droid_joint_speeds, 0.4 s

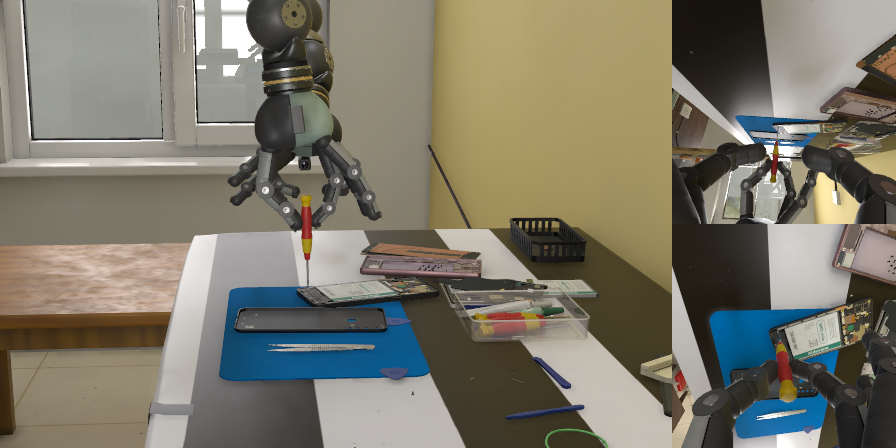R joints 96 -19 -120 101 -66 -5 -157, 338 96 798, 13 -9 -99, 99 11 12, 5, tips 0 -12 144, 23 78 145, 0 11 146, -23 78 145. L joints 75 81 -118 112 -30 24 -63, 348 270 788, 0 -71 -71, 100 0 0, 29, tips 0 24 129, 23 -102 129, 0 -23 131, -23 -103 129. Torso joints 727. Base. Camera 321 -1054 1051, 4 97 -22, 100 -4 0

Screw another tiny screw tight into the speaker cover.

[-0.18, 0.03, 0.14, -0.23, -0.26, 0.14, 1.09, 1.00, 0.000, 0.000, 0.000, 0.000, 0.000, 0.000, 0.000, 0.000, 0.000, 0.000, 0.000, 0.000, 0.00, 0.00, 0.00, 0.00, 0.00, 0.00, 0.00, 0.77, 0.000, 0.000, 0.000, 0.000, 0.000, 0.000, 0.000, 0.000, 0.000, 0.000, 0.000, 0.000, 0.000, 0.000, 0.000, 0.000]
